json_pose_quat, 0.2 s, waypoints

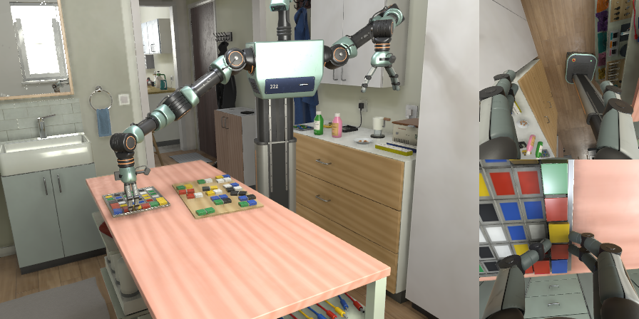R 381 -711 30, 5 2 -100, 97 25 5, 25, tips 0 -21 146, 12 22 146, -12 21 147. L 314 325 392, 0 0 -100, 0 -100 0, 126, tips 0 75 145, 12 -74 147, -12 -74 147. Base. Camera 1838 -603 564, -94 20 -26, 22 98 -4
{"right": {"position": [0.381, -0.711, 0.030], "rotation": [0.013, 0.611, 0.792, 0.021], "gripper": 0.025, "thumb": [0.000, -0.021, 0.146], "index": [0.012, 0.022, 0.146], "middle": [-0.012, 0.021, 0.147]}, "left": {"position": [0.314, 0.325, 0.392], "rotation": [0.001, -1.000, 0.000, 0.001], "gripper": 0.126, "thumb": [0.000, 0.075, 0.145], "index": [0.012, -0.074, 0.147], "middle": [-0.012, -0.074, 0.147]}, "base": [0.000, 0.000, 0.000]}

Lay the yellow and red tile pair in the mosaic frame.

{"right": {"position": [0.380, -0.711, 0.030], "gripper": 0.011, "thumb": [0.000, -0.014, 0.144], "index": [0.012, 0.017, 0.145], "middle": [-0.012, 0.014, 0.145]}}
